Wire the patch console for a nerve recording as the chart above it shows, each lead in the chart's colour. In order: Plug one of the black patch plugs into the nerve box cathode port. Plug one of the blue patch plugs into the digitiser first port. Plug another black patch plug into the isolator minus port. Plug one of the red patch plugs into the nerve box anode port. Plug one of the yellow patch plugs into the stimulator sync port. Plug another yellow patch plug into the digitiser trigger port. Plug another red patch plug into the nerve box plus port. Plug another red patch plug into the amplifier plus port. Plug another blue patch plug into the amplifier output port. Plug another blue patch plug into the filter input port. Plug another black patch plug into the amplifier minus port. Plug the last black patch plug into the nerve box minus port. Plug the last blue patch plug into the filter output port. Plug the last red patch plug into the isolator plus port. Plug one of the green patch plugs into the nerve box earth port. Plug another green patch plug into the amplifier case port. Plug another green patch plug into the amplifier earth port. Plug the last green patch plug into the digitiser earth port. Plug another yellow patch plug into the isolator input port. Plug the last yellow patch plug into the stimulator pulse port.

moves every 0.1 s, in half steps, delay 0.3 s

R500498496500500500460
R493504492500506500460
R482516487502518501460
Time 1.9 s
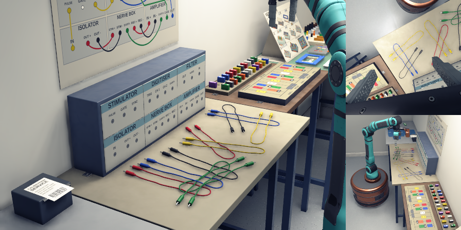C523 R596590661500600500428500430110

R458540476500538500460
R433566465496562498460
R406590455491584496473
R390606447486600496500
R383614444482608496500
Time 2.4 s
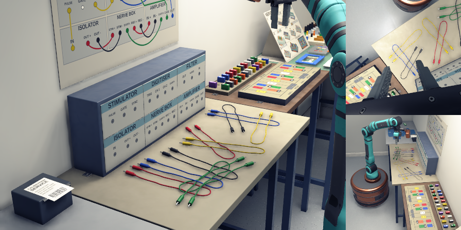C523 R594593660500600500423500436049

R380618440479610497500
R380620440478612501500
R377620441478612505500
R379620442479612508500
R378618444481612513500
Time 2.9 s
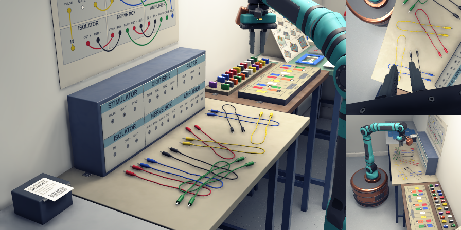C523 R572615649500599489400500502022

R378618444482614516500
R378618444485614517500
R379618447486614520500
R381620447490614522500
R380618449494614523500
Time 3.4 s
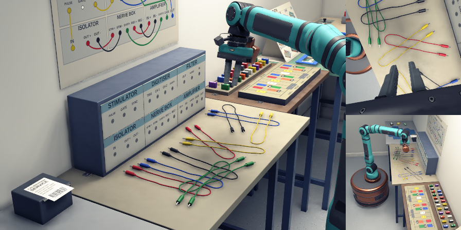C523 R548639638482597482429500570022

R383618448497614525500
R387614450502610525500
R394608453504604524500
R408592460506588520500
R429570467506568516500
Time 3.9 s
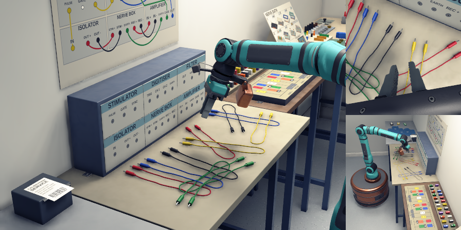C523 R524663628461592499498500600022

R451546477506546511500
hold
hold
hold
hold
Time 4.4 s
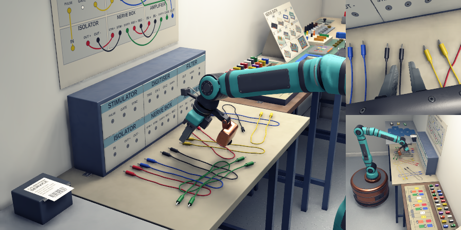C523 R510679621457587523546500589022

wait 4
R503496499
hold
hold
R490510507500502500500
R479526512497504501500
R465548519
R462562520500504500500
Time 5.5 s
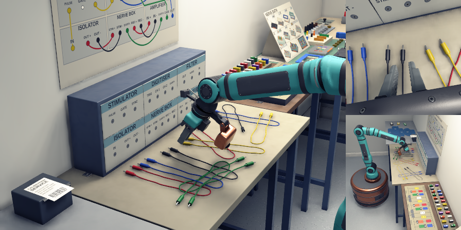C523 R508680620457586526550500587022

R472558513500504500500
R484544506
R496524500
hold
hold
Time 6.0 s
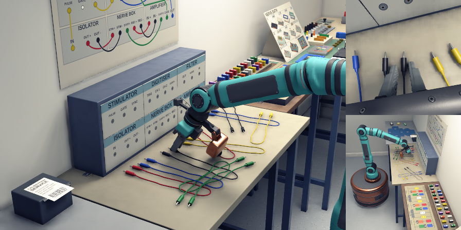C523 R502690623457587526552500585022

hold
R503506499500500500478
hold
R501506498
hold
hold
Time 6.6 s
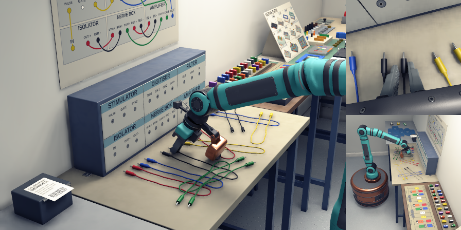C523 R502691624457586527553500585011

hold
R501494498
R500480500
R498448508
R498420519
R496412538
R489424557
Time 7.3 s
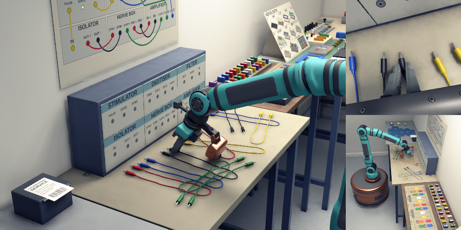C523 R502691624457586526553500585010

R481456566500502500500
R471484564
R470502550
R474508532
R484504517
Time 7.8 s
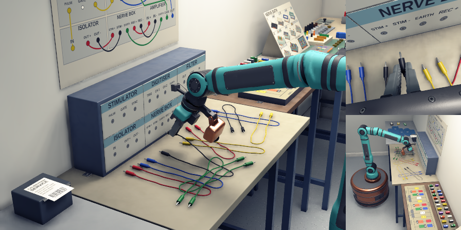C523 R500677631458587526553500585010

hold
hold
hold
hold
hold
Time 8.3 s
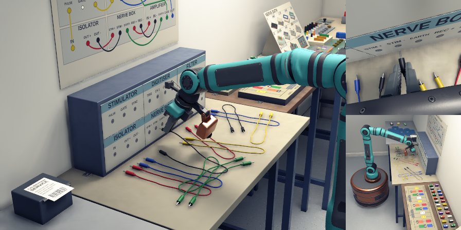C523 R495678638458587527553500585010

R500498500
R494498504
R488498508
R482498510
R482496511
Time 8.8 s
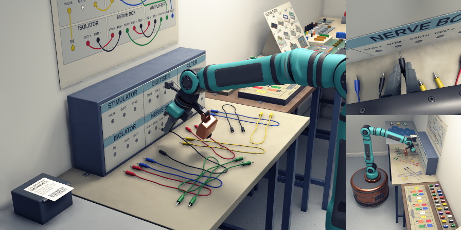C523 R495678638458587527553500585010

R482496511
R482498511501500503500
R480498515503500503500
R477500516
R481500513503500503500
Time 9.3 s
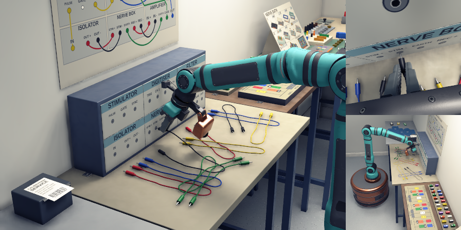C523 R492678640458587526553500585010

R483500512
hold
hold
hold
hold
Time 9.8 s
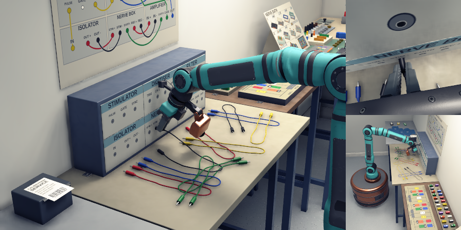C523 R490679641457587526553500585010

R497498503503500503500
R503496497502500501500
R505496498
hold
R505496498500500500500
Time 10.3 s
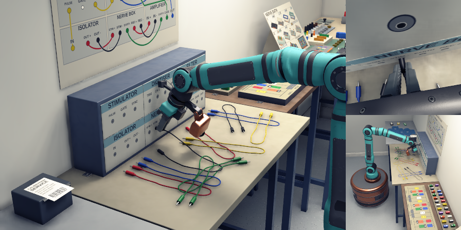C523 R490678641458587526553501585010

hold
hold
hold
R503496497500500500512
hold
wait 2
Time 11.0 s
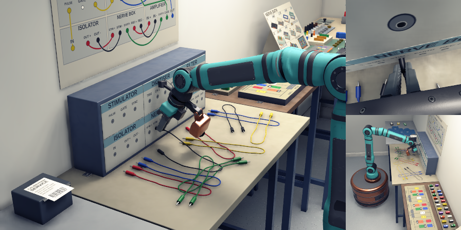C523 R490678641457587526553500585010

hold
R505490498
R509482491
R516474474500498500500
R519474449500496500500
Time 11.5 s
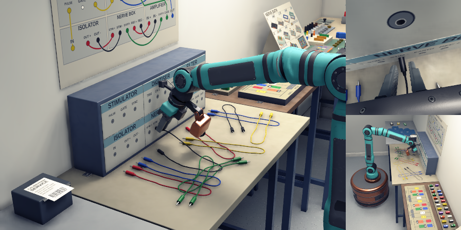C523 R490678641458587526553500585022

R513486409500490500500
R499502374500484500500
R479516349500478500500
R464524345500476500500
R462524368500480500500
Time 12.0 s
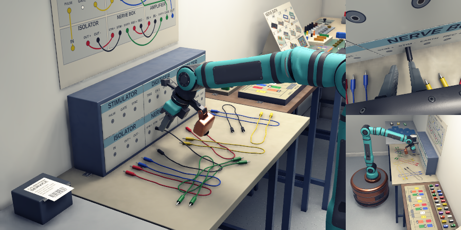C523 R492675632457587525550500586022

R470518398500484500500
R482510439
R491504467
hold
R500498496
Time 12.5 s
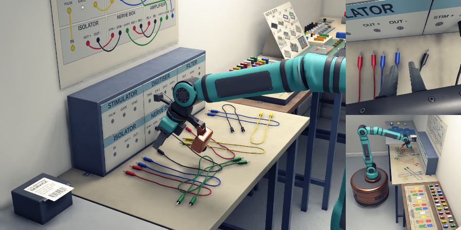C523 R487679607454587520539500592022

hold
hold
R489512504500498500500
R479526508
R466546513
R463556514500498500500
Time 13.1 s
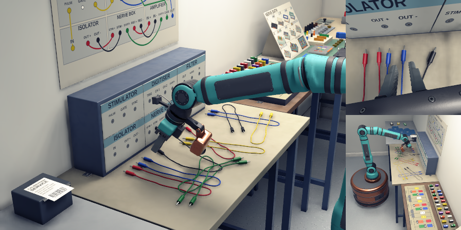C523 R486680604454587519538500593022

R473552510
R484540506
R495522502
R500510500
hold
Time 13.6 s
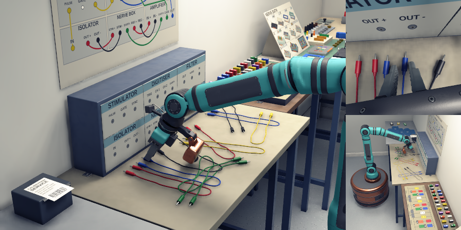C523 R480689606454587518536500593022

hold
hold
R503498499500500500478
hold
hold
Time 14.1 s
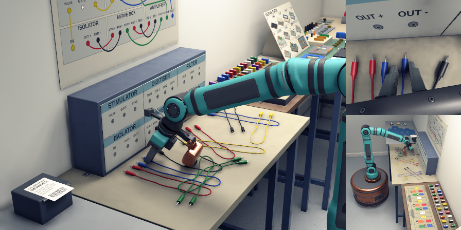C523 R480691606454587518536500593022

hold
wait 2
R502486501
R504468502
R510436511499502502500
R520408523499504502500
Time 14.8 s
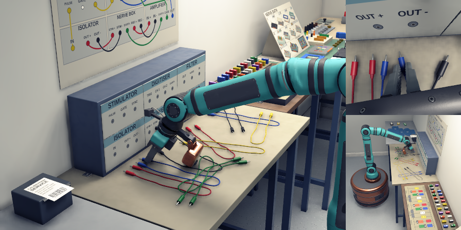C523 R480691606454587518536500593010

R537384548500508500500
R554374569502512501500
R570372592502516501500
R578378602502518501500
R581386610500520500500
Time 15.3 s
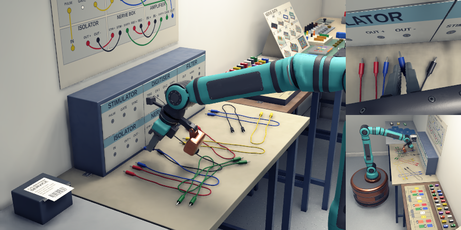C523 R482679609454587518538501593010

R578394609500520500500
R556416598500516500500
R530442582502512501500
R505470560503508499500
R491490540
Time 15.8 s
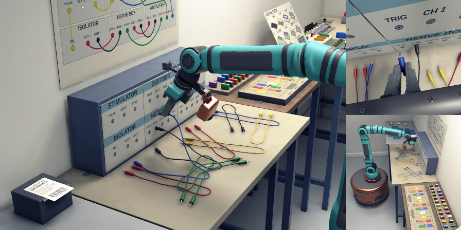C523 R496656629456587523548501588010

hold
R494498508
hold
hold
hold
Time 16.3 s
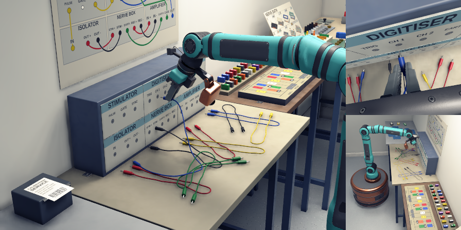C523 R498650641458587526553500585010

R495498502
R490498507498500499500
R484498510
R482500511
hold
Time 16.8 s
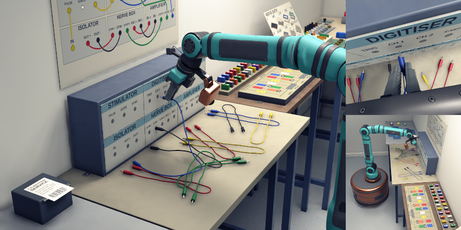C523 R497649642458587527553500585010

R494498504
hold
R497498501501500503500
hold
hold
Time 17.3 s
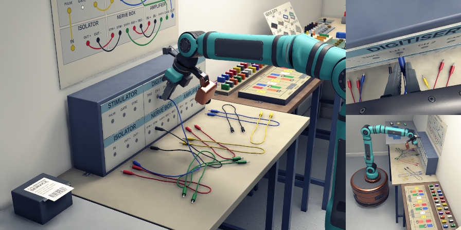C523 R494650643458587526553500585010

R500498500
hold
R494498504
R489498506
R482498511503500503500
R478498514505500504500
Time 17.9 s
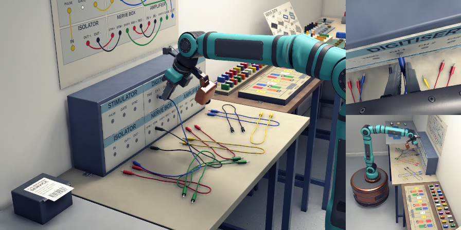C523 R494650643458587526553501585010

R478500514
R484500510
R494498504501500503500
R503498499500500500500
R503498497
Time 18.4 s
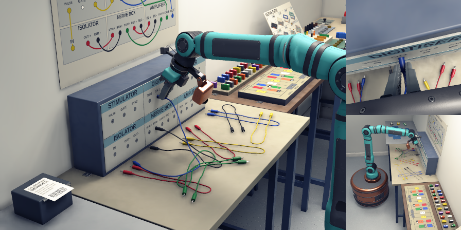C523 R492650644458587526553500585010

hold
hold
hold
R503498499500500500512
hold
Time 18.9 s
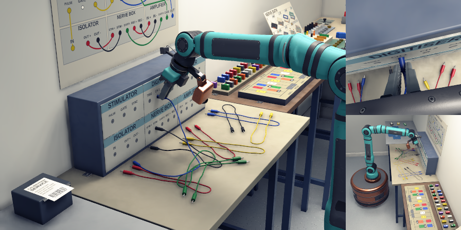C523 R492650644458587526553500585010

hold
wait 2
R504492495
R508486493
R518482484
R526486472
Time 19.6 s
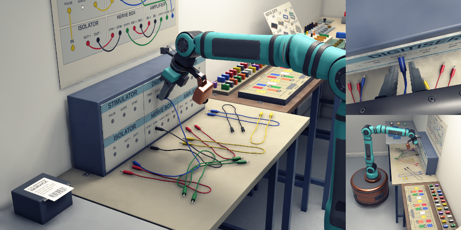C523 R492650644458587526553500585022

R529512456
R522544442500498500500
R506588434500496500500
R487618432
R474636433500494500500
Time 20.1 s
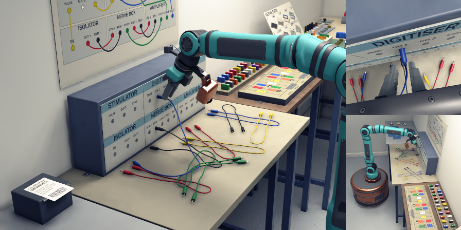C523 R496649640458587526553500585022

R467636438
R471610449
R478580461
R489546477
hold
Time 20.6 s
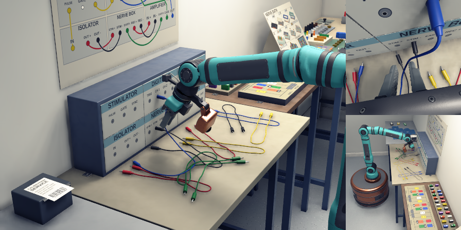C523 R494669629457587526551500586022

R498506495500498500500
hold
R501500498
hold
R500500500499500502504
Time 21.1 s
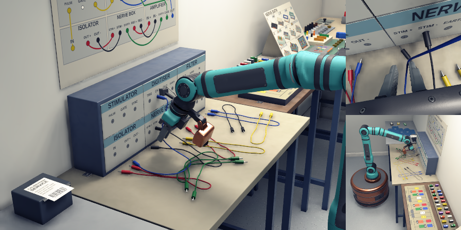C523 R491680624457587525550500586022

R491510511499498502500
R478524523
R466544535498496499500
R461556537
R469556530
R481546518500498500500
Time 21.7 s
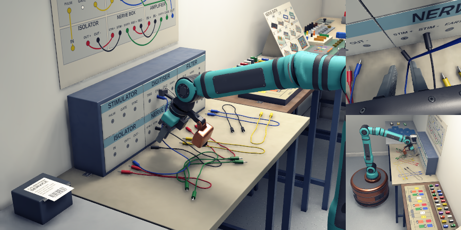C523 R490681625456586525549500587026

R493532506
hold
hold
hold
hold
